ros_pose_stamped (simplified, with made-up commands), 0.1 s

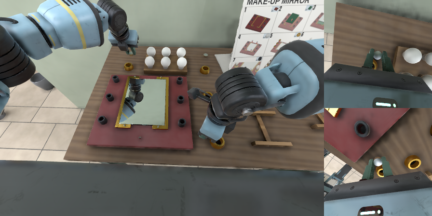R 356 -136 837, 1 0 -100, 87 -49 0, 22. L 751 176 859, 43 -3 -90, -7 -100 0, 23. Base. Camera 204 2 1227, 52 2 -85, 4 -100 0
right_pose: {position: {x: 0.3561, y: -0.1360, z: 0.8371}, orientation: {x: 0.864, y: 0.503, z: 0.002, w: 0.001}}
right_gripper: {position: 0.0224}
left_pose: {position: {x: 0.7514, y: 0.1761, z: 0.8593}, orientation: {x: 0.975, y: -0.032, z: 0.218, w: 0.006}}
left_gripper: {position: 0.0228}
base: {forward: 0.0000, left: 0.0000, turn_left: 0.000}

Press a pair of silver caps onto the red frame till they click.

right_pose: {position: {x: 0.3582, y: -0.1164, z: 0.8633}, orientation: {x: 0.864, y: 0.503, z: 0.002, w: 0.001}}
right_gripper: {position: 0.0001}
left_pose: {position: {x: 0.7076, y: 0.1637, z: 0.8811}, orientation: {x: 0.973, y: -0.075, z: 0.218, w: 0.015}}
left_gripper: {position: 0.0001}
